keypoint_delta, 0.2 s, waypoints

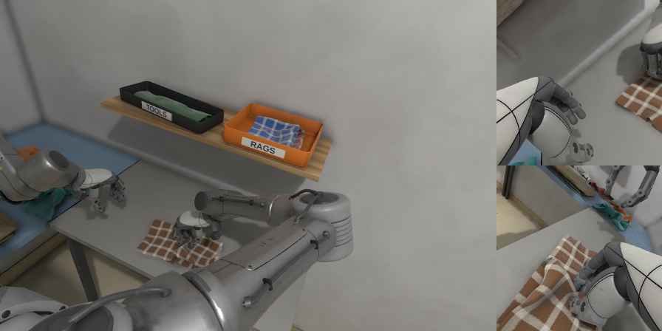R -100 737 591, -4 100 1, -97 -4 25, 8, tips 17 41 132, 24 63 134, 6 66 134, -11 64 131. L -339 624 625, 3 100 8, -47 9 -88, 40, tips 14 -23 134, 25 -79 135, 7 -79 135, -12 -79 132. Base. Camera 752, 7 57 82, 99 -13 0

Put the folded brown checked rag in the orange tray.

R501501499520502496481500506t498485503i501511502m500508501r500509500 L500500500497501497501500505t500500500i500499500m500500501r500499501 B500500500
